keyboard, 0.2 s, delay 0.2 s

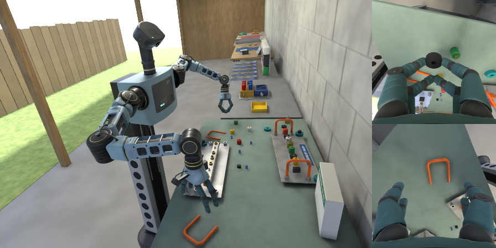R -27 576 625, 1 100 0, -64 0 77, 112, tips 18 -65 131, 19 65 131, -19 65 131, -19 -65 131. L 208 664 1553, -3 95 -31, 99 0 -10, 24, tips 19 19 130, 19 -21 131, -19 -5 126, -19 5 126. Base. Camera 1607, -5 43 90, 99 12 0

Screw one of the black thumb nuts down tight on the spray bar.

L> f1 x15 B 0 0 -0.4
